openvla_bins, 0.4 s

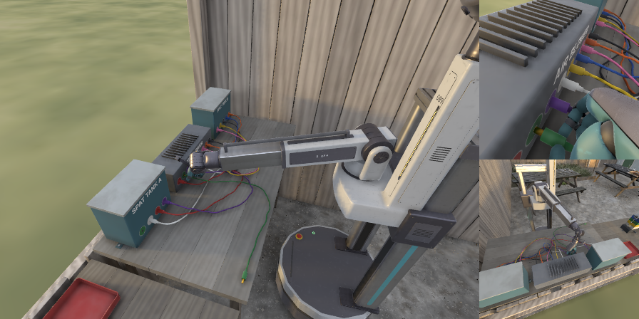R -252 96 1265, -45 72 52, 26 -45 85, 0, tips 18 36 104, 19 60 104, 7 32 69, -8 28 63, -17 31 56. Base. Camera 902, 2 -78 -62

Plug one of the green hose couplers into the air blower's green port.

125 127 128 128 128 128 1 129 132 125 129 124 124 128 128 128 128 128 128 128 128 128 128 128 128
